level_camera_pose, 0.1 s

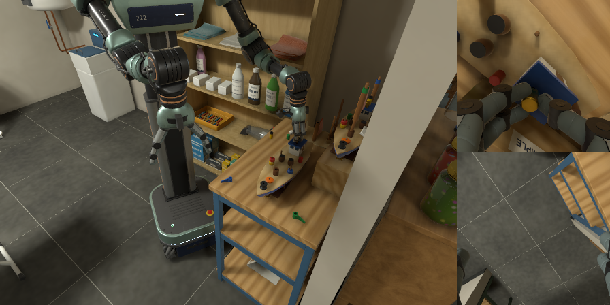R -128 435 553, 0 100 0, 92 0 39, 126, tips 0 -75 146, 12 74 147, -12 74 147. L 282 627 902, 12 99 -7, -5 8 100, 5, tips 0 11 145, 12 -11 146, -12 -12 145. Base. Camera 785, 0 62 79, 100 0 0
R468609388500600500592500539126t500500500i500500500m500500500 L571657476512599493495508600005t500500500i500500500m500500500 B500500500

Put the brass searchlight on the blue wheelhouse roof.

L570660476512599493495508600000t500490496i500511496m500508497
